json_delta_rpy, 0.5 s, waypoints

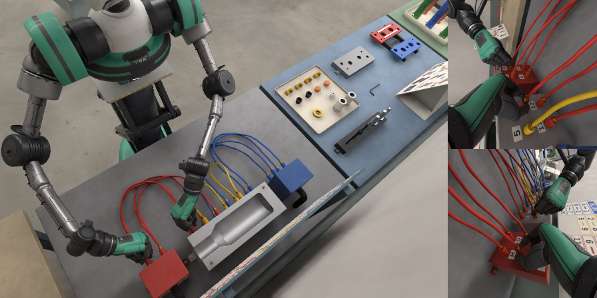R 591 -306 111, 61 -1 -79, 1 100 0, 5, tips 15 32 125, 16 60 126, 7 45 63, -10 43 56, -22 41 51. L 591 -135 111, 63 0 -78, -1 100 -1, 5, tips 15 -33 124, 15 -61 125, 7 -45 63, -10 -43 56, -22 -42 51. Base. Camera 752 -238 1068, -31 35 -89, 60 79 10

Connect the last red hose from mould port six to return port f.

{"right": {"position": {"x": 2.2, "y": -0.1, "z": 2.9}, "rotation": {"roll": -0.1, "pitch": -0.1, "yaw": -0.1}, "grip": 0.00, "thumb": {"thumb_x": 2.2, "thumb_y": 15.1, "thumb_z": -5.1}, "index": {"index_x": 2.0, "index_y": -14.0, "index_z": -5.0}, "middle": {"middle_x": -0.1, "middle_y": 0.1, "middle_z": 0.0}, "ring": {"ring_x": -0.1, "ring_y": 0.1, "ring_z": -0.2}, "little": {"little_x": 0.3, "little_y": 0.0, "little_z": 0.2}}, "left": {"position": {"x": 2.3, "y": -0.1, "z": 2.3}, "rotation": {"roll": 0.0, "pitch": -0.1, "yaw": 0.0}, "grip": 0.00, "thumb": {"thumb_x": 1.4, "thumb_y": -15.0, "thumb_z": -4.0}, "index": {"index_x": 2.1, "index_y": 14.1, "index_z": -4.0}, "middle": {"middle_x": 0.0, "middle_y": 0.0, "middle_z": -1.0}, "ring": {"ring_x": -0.3, "ring_y": 0.5, "ring_z": 0.5}, "little": {"little_x": 0.4, "little_y": 0.0, "little_z": -0.1}}, "base": {"forward": 0.1, "left": 0.0, "turn_left": 0.0}}
